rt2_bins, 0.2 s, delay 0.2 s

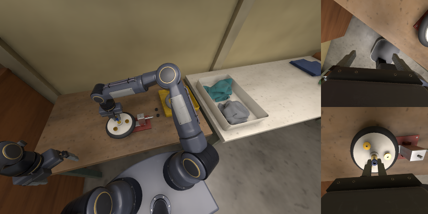R 453 93 932, 0 0 -100, -15 -99 0, 16. L 252 338 991, 0 0 -100, 36 -93 0, 110. Base. Camera 40 -27 1508, 55 -23 -80, -38 -92 0

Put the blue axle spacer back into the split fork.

0 128 128 127 128 128 128 255 128 128 128 128 128 128 0 128 128 128
